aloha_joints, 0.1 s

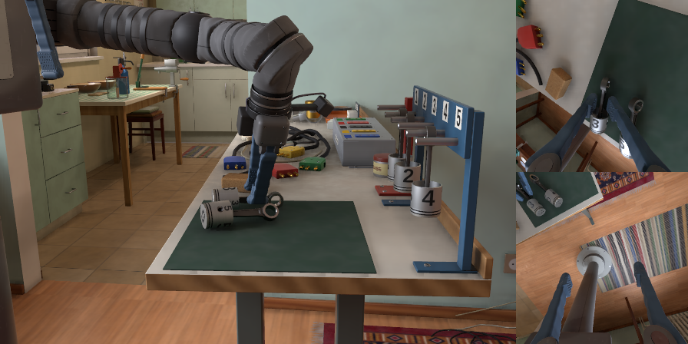R joints 109 37 -84 118 -110 121 -149, 400 -115 1125, 0 0 -100, 19 -98 0, 124. L joints 82 12 -86 51 138 -141 -46, 605 166 918, -30 24 -92, 59 -72 -38, 21. Camera 1047 -579 1165, -49 84 -24, 86 50 -2
[1.437, 0.217, -1.504, 0.894, 2.408, -2.469, -0.804, 0.17, 1.896, 0.651, -1.468, 2.067, -1.917, 2.105, -2.593, 1.00]

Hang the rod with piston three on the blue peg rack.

[1.415, 0.283, -1.507, 0.998, 2.395, -2.444, -0.782, 0.17, 1.897, 0.650, -1.468, 2.067, -1.917, 2.106, -2.593, 1.00]
